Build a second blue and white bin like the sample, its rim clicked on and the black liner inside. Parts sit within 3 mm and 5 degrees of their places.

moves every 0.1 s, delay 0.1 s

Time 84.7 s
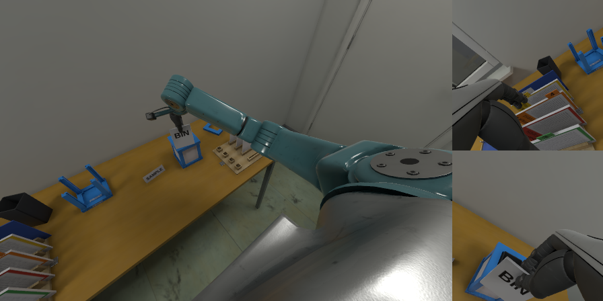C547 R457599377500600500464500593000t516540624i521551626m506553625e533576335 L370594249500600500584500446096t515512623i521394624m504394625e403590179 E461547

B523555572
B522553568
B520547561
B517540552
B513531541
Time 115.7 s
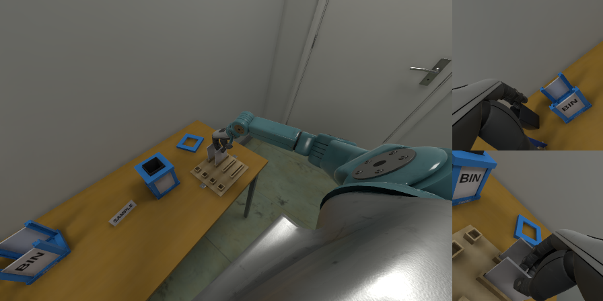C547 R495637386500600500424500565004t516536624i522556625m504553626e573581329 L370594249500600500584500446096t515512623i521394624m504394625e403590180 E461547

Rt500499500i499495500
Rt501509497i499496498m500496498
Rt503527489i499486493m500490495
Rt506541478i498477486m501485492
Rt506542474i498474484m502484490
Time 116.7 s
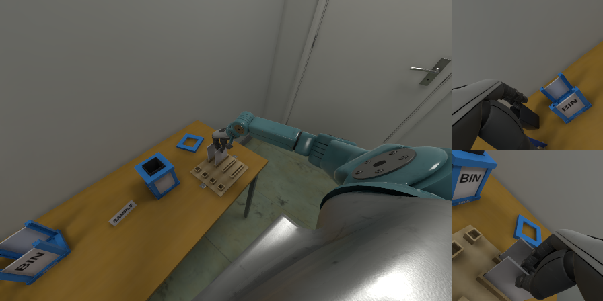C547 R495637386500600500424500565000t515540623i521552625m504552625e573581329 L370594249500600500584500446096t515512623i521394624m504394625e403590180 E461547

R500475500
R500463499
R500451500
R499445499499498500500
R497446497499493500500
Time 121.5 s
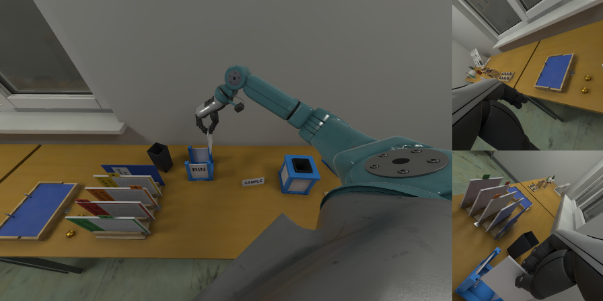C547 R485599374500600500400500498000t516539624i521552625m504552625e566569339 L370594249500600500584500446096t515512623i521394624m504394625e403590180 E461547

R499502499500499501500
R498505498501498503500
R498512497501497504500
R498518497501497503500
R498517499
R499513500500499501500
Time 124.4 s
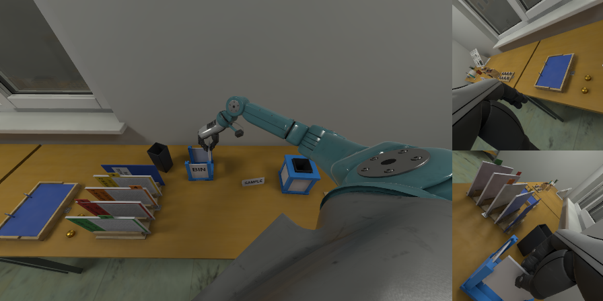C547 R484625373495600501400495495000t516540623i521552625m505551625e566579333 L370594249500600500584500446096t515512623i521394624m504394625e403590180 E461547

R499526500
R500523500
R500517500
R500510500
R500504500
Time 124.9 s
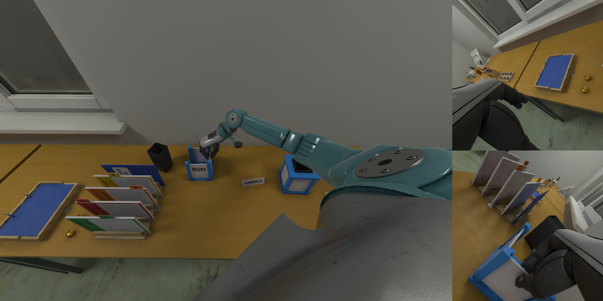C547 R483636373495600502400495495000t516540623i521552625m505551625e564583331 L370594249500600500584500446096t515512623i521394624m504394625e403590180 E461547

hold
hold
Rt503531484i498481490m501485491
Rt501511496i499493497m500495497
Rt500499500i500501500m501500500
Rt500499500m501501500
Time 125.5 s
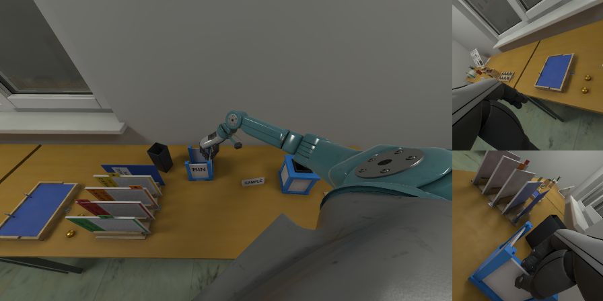C547 R484636373495600502400495495000t516538624i521553625m504552626e564583331 L370594249500600500584500446096t515512623i521394624m504394625e403590180 E461547

Rt500499500i500502500m501502500
Rt500499500i500502500m500502500
Rt500495500i500506500m500507500
Rt500489500i500511500m500513500
Rt500491500
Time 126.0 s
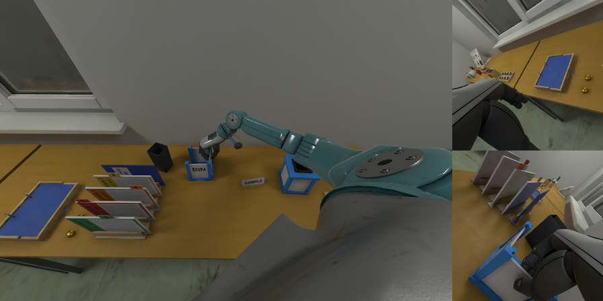C547 R484636373495600502400495495013t516532624i521560625m505560626e564583331 L370594249500600500584500446096t515512623i521394624m504394625e403590180 E461547

Ri500507500
Rt500499500
hold
hold
R500495500m499500499
R500488500
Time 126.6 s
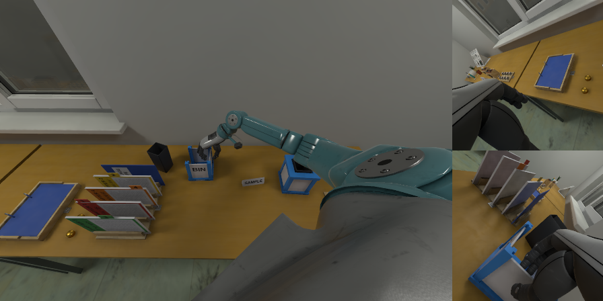C547 R484635373495600502400495495025t516527624i521567625m505567625e564583331 L370594249500600500584500446096t515512623i521394624m504394625e403590180 E461547

R500476500500500499500
R500466501499500498500
R500460502499502497500
R501461503499504497500
R503470507499509498500
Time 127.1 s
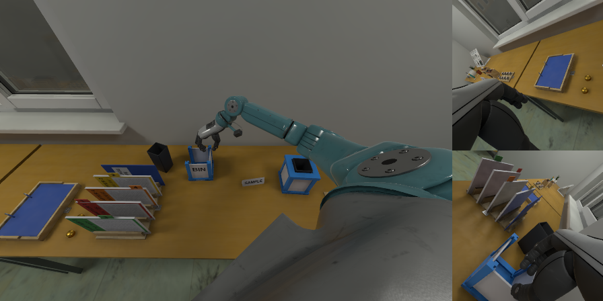C547 R484618373498600501400498497025t516527624i521567625m504567625e566576335 L370594249500600500584500446096t515512623i521394624m504394625e403590180 E461547

R506482511499515498500
R509492516499522499500
R511498519500527500500
R512501521500529500500
R511500520500528500500
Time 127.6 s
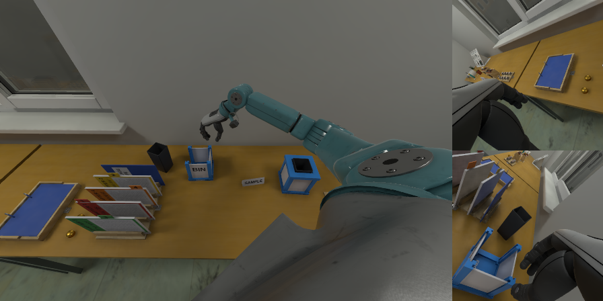C547 R489614382500600500407500537025t516527624i521567625m504567625e570574335 L370594249500600500584500446096t515512623i521394624m504394625e403590180 E461547

R510500518500525500500
R508500515501520500500
R506500510501514500500
R503500505500509500500
R501501502
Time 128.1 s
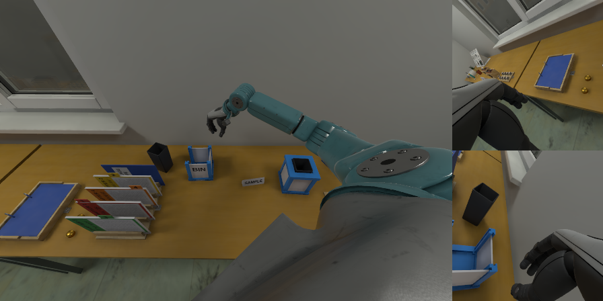C547 R492614389500600500424500565025t516527624i521567625m504567625e571575334 L370594249500600500584500446096t515512623i521394624m504394625e403590180 E461547

hold
R500500500
hold
B500500499
B499499494
B498498485
B497496474
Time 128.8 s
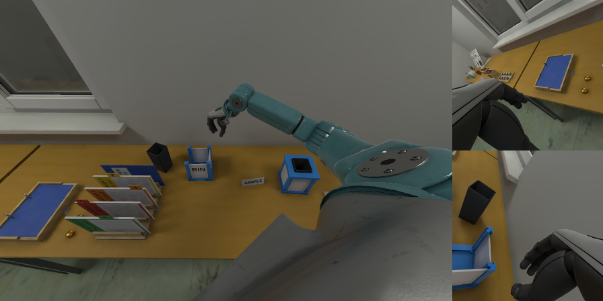C547 R493614389500600500425500566025t516527624i521567625m504567625e572575334 L370594249500600500584500446096t515512623i521394624m504394625e404590181 E461547

B496494464
B495493454
B493492445
B492491438
B492490432
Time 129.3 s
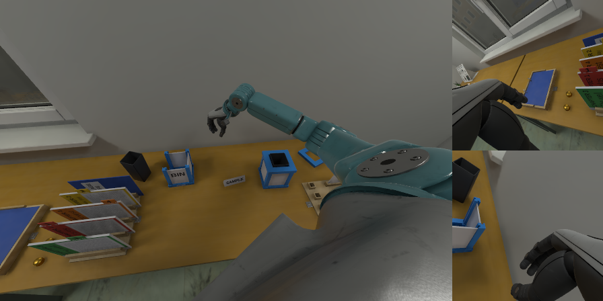C547 R493614389500600500425500566025t516527624i521567625m504567625e575575333 L370594249500600500584500446096t515512623i521394624m504394625e403590182 E461547

B491490427
B491489424
B490489423
B490489422
B491489423
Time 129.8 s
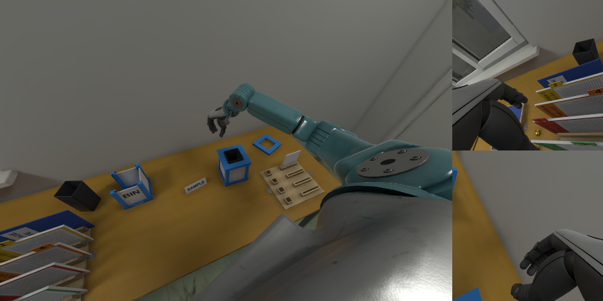C547 R492614389500600500425500566025t516527624i521567625m504567625e575575332 L370594249500600500584500446096t515512623i521394624m504394625e403590183 E461547

B491489426
B492490431
B492491437
B493492444
B494493452
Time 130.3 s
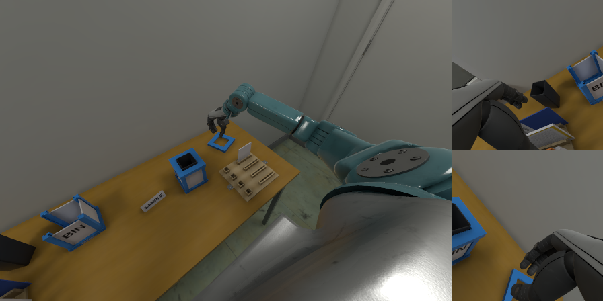C547 R492614389500600500425500566025t516527624i521567625m504567625e574575333 L370594249500600500584500446096t515512623i521394624m504394625e403590182 E461547

B496494461
B497496471
B498497482
B499499492
hold
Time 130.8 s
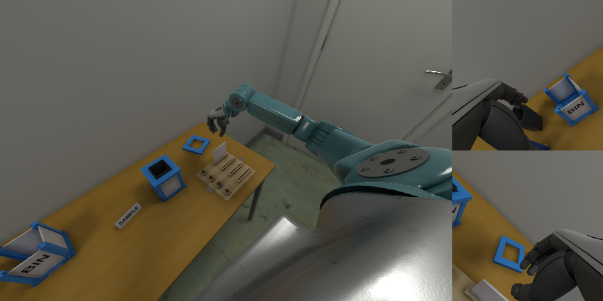C547 R492614389500600500425500566025t516527624i521567625m504567625e571575334 L370594249500600500584500446096t515512623i521394624m504394625e403590180 E461547

hold
hold
hold
R501507500
R501515500
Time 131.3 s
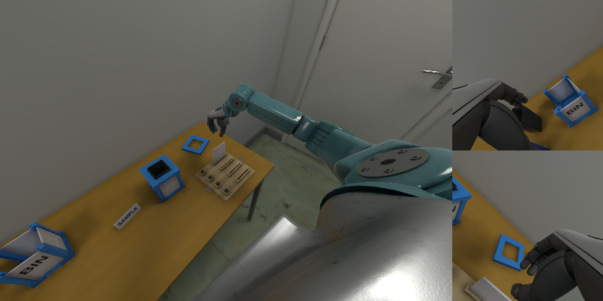C547 R492614389500600500425500566025t516527624i521567625m504567625e571575334 L370594249500600500584500446096t515512623i521394624m504394625e403590180 E461547

R501529500500501500500
R502539500
R501541500
R501535500
R500527500
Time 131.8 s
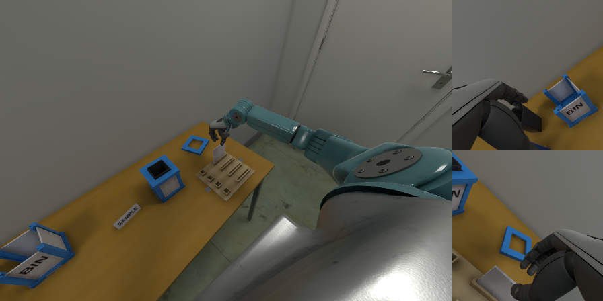C547 R493631389500600500425500566025t516527624i521567625m504567625e570581330 L370594249500600500584500446096t515512623i521394624m504394625e403590180 E461547

R500519500
R500509500
hold
hold
R500500500
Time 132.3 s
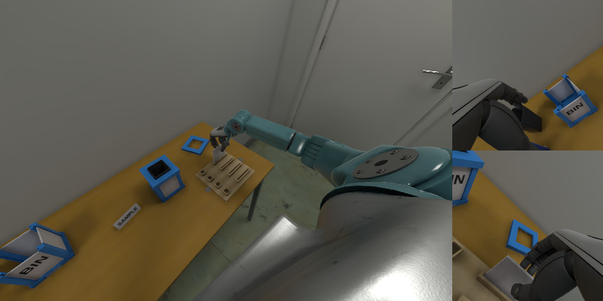C547 R493637389500600500425500566025t516527624i521567625m504567625e569583329 L370594249500600500584500446096t515512623i521394624m504394625e403590180 E461547

hold
hold
hold
R499500500
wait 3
Rt500504500i500497500m500496500
hold
Ri500497500m500496500
Rt499503500i500497500m500496500
Rt499503500i500497500m500496500
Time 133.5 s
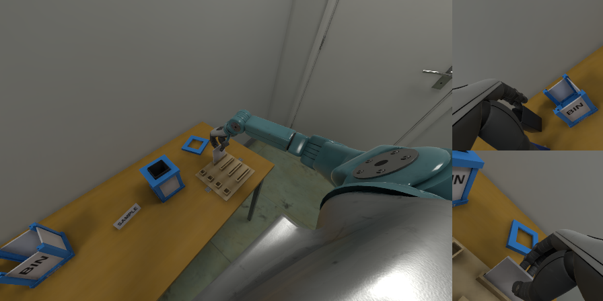C547 R493637389500600500425500566017t515531624i521563625m504562625e568583330 L370594249500600500584500446096t515512623i521394624m504394625e403590180 E461547

Rt500503500i500497500m500496500
Rt500503500i500496500m500496500
Rt500503500m500496500
Rt500503500i500496500m500496500
Rt500503500i500496500m500496500
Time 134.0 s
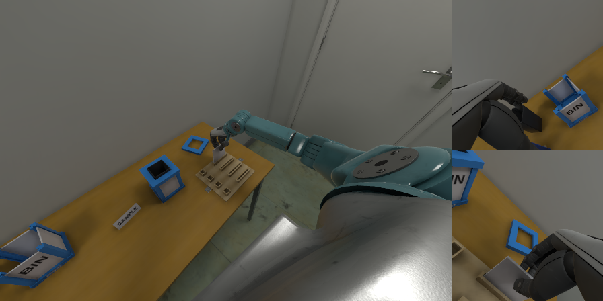C547 R493637389500600500425500566006t515536624i521558625m504556625e568583330 L370594249500600500584500446096t515512623i521394624m504394625e403590180 E461547

Rt500503500i500496500m500496500
Rt500504500i500496500m500496500
Rt500499500i500496500m500501500
Rt500501500i500499500m500499500
Rt502518493i499491496m501494497
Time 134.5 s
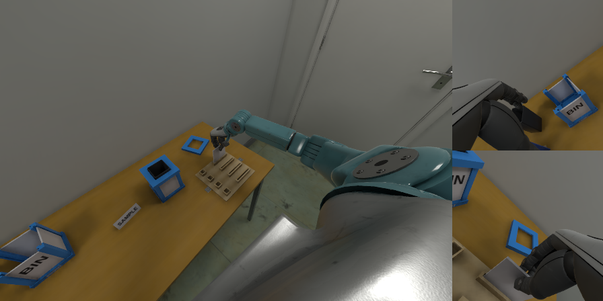C547 R493637389500600500425500566002t515536625i521553626m504554626e568583330 L370594249500600500584500446096t515512623i521394624m504394625e403590180 E461547

Rt504535483i498481490m501488494
Rt506543474i498473484m501484491
Rt506541474
Rm501483491
Ri498473484
R500497500t506540475m500483490
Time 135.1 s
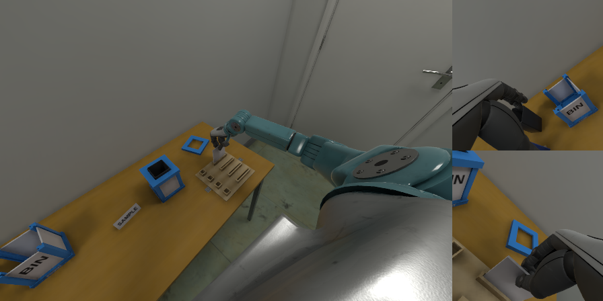C547 R493637389500600500425500566000t515540623i521552625m505553626e568583329 L370594249500600500584500446096t515512623i521394624m504394625e403590180 E461547

R500490500
R500478500
R500465500
R500451500
R501441500500498500500
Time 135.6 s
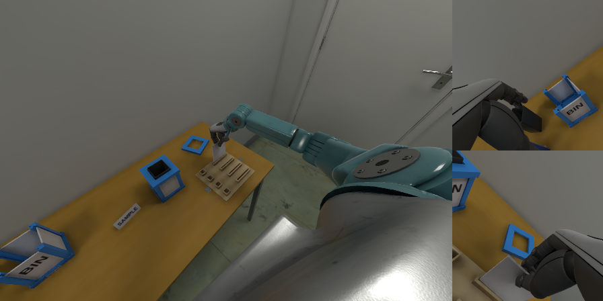C547 R493626389500600500425500566000t515540623i521552625m505553625e571578332 L370594249500600500584500446096t515512623i521394624m504394625e403590180 E461547

R501442499500493500500
R502449498499487500500
R503463497499482500500
R504478497500478500500
R504490498500480500500
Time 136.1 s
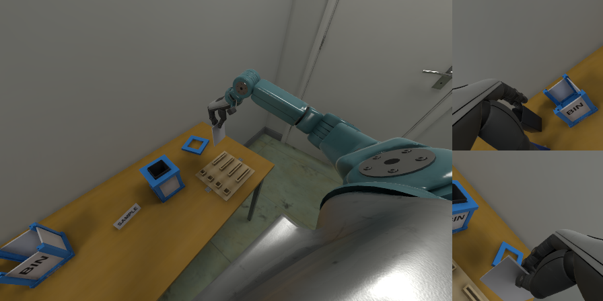C547 R494601388500600500413500549000t515540623i521552625m505553625e572569337 L370594249500600500584500446096t515512623i521394624m504394625e403590180 E461547

R503496499500486500500
R501500499500492500500
hold
hold
R500500500
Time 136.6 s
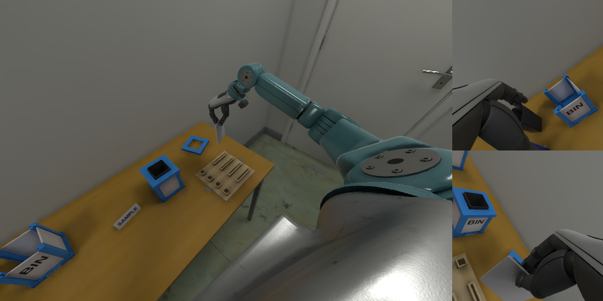C547 R495599387500600500405500532000t515540623i521552625m505553625e572568337 L370594249500600500584500446096t515512623i521394624m504394625e403590180 E461547

hold
B500500502
B500500508
B501500516
B501499524
B501499532
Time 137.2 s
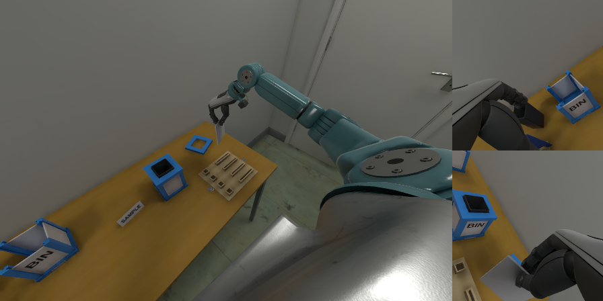C547 R495599387500600500405500532000t515540623i521552625m505553625e572568337 L370594249500600500584500446096t515512623i521394624m504394625e404590180 E461547

B501499539
B502499546
B502499553
B503499559
B503498565
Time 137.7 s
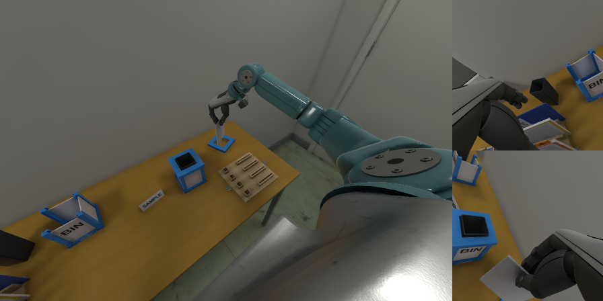C547 R495600387500600500405500532000t515540623i521552625m505553625e572568337 L370594249500600500584500446096t515512623i521394624m504394625e403590179 E461547

Rt507540475m500482489 B503498569
B503498573
B503498577
B503498579
B503499580
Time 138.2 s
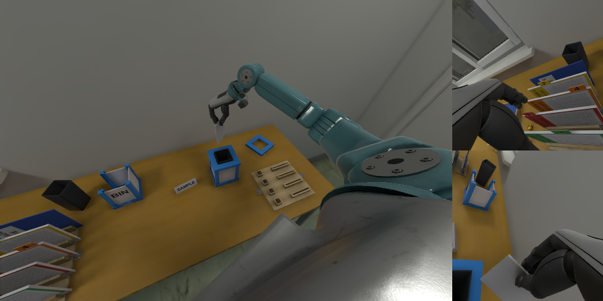C547 R495600387500600500405500532000t516540624i521552625m504552625e572568337 L370594249500600500584500446096t515512623i521394624m504394625e404590179 E461547

B503499581
B503498582
B503498581
B503498579
B503498576
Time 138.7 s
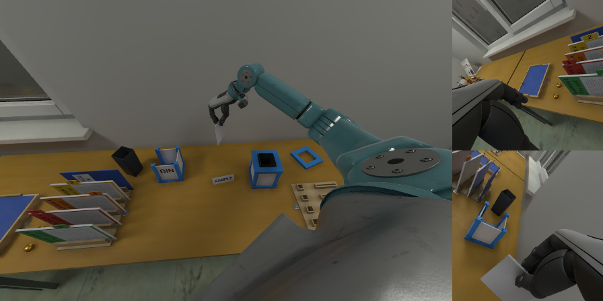C547 R495600387500600500405500532000t516540624i521552625m504552625e572568337 L370594249500600500584500446096t515512623i521394624m504394625e403590179 E461547

B503498572
B503498568
B503499564
B502499559
B502499552
